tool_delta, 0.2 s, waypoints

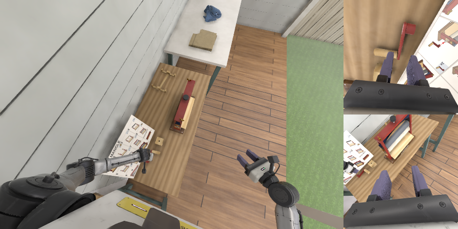R 344 611 28, -36 53 77, 91 0 42, 44. L -182 1003 44, 1 100 2, -97 0 23, 30. Base. Camera 1103, 0 93 36, 100 0 0

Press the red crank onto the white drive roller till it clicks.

R500500500 L502501516500482500500 B500500500
